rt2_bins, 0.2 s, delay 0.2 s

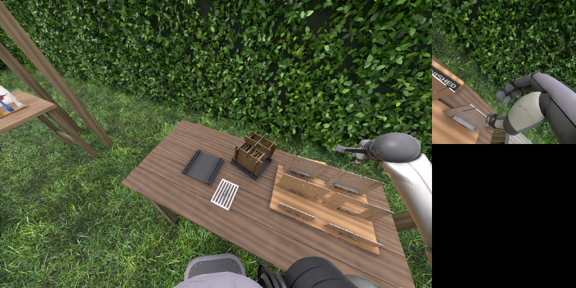R 377 -529 1082, -2 -21 -98, 73 -67 13, 25, tips 13 20 104, 20 58 105, 5 58 105, -9 34 56. Base. Camera 128 -10 1497, 66 -6 -75, -9 -100 0

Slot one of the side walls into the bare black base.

0 126 100 106 113 140 137 176 128 128 128 128 128 128 128 128 128 128 128 128 128 128 128
